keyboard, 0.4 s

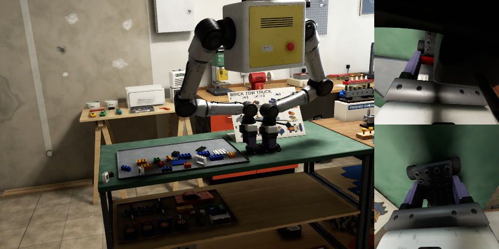R 391 579 1689, 0 100 0, 21 0 -98, 63. L 286 559 1668, 0 100 0, 22 0 -98, 63. Camera 1436, -1 26 97, 100 6 0

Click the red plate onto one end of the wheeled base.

R> x10 L> d3 f5 s3 x10
